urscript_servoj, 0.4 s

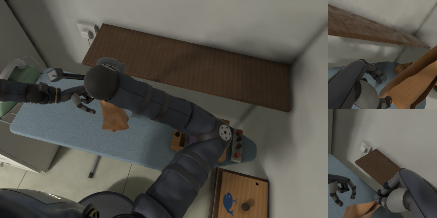R joints 74 28 -56 127 53 -102 72, 462 -32 1267, 5 15 -99, 98 20 8, 0, tips 13 43 124, 23 45 124, 6 50 127, -10 43 56, -22 42 51. L joints 78 49 -118 101 42 14 100, 480 47 1054, -28 -85 -45, -95 31 1, 35, tips 15 -22 124, 24 -72 125, 6 -72 126, -10 -40 66, -21 -39 59. Torso joints 867. Base. Camera 120 -253 1833, 47 5 -88, 22 -97 7
servoj([1.2949, 0.4951, -0.9808, 2.2207, 0.9214, -1.7785, 1.2499]) # right
rq_move(255) # right
set_thumb([0.013, 0.043, 0.124]) # right
set_index([0.023, 0.045, 0.124]) # right
set_middle([0.006, 0.050, 0.127]) # right
set_ring([-0.010, 0.043, 0.056]) # right
set_little([-0.022, 0.042, 0.051]) # right
servoj([1.3561, 0.8481, -2.0609, 1.7645, 0.7373, 0.2531, 1.7371]) # left
rq_move(163) # left
set_thumb([0.015, -0.022, 0.124]) # left
set_index([0.024, -0.072, 0.125]) # left
set_middle([0.006, -0.072, 0.126]) # left
set_ring([-0.010, -0.040, 0.066]) # left
set_little([-0.021, -0.039, 0.059]) # left
set_torso([0.867])
set_base([0.000, 0.000, 0.0000])

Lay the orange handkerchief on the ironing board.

servoj([1.2945, 0.4956, -0.9804, 2.2207, 0.9220, -1.7778, 1.2491]) # right
rq_move(254) # right
set_thumb([0.018, 0.066, 0.114]) # right
set_index([0.020, 0.037, 0.120]) # right
set_middle([0.005, 0.036, 0.119]) # right
set_little([-0.021, 0.042, 0.052]) # right
servoj([1.2230, 0.8126, -1.9334, 1.7654, 0.7669, 0.1726, 1.6452]) # left
rq_move(162) # left
set_ring([-0.010, -0.040, 0.065]) # left
set_little([-0.022, -0.040, 0.059]) # left
set_base([0.000, 0.000, -0.0002])
